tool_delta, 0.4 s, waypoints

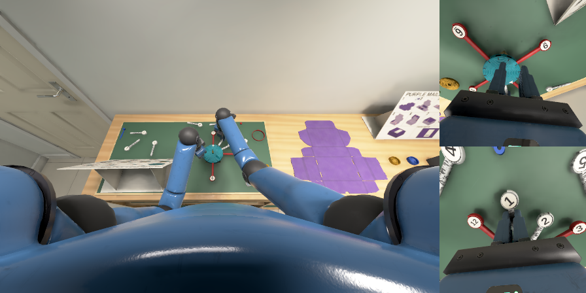R 22 783 481, 3 100 4, 86 0 -50, 10. L -107 697 332, 4 99 15, -70 -8 71, 28. Base. Head 0 62. Camera 830, 0 88 47, 100 0 0

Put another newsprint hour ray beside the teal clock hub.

R488501499500500500490 L500500500500500500500 B500500500
